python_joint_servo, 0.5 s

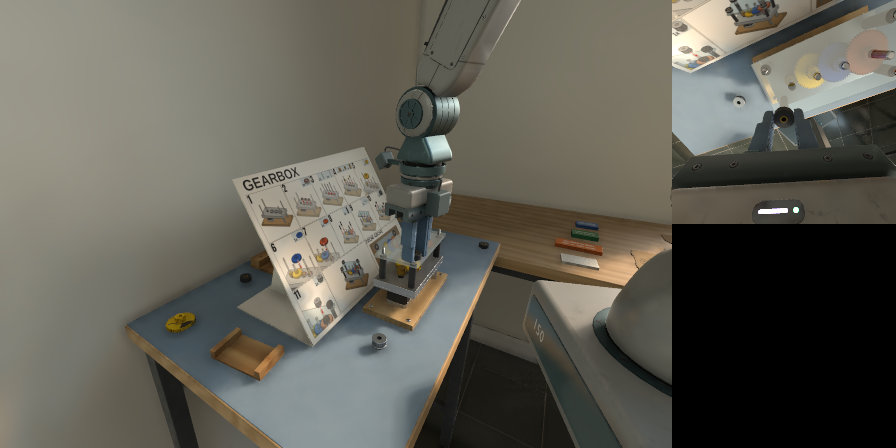R joints 26 15 -7 138 4 27 0, 337 -177 988, 0 0 -100, -60 -80 0, 25. Torso joints 598. Base. Camera 346 320 1231, 24 -90 -37, -97 -25 -1
arm.servo_j([0.458, 0.268, -0.123, 2.403, 0.077, 0.477, -0.001])
arm.gripper.move(0.025)
torso.move(0.598)
base.move(0.000, 0.000, 0.000)

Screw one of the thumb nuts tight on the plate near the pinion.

arm.servo_j([0.188, 0.293, -0.420, 2.398, 0.257, 0.489, 1.063])
arm.gripper.move(0.000)
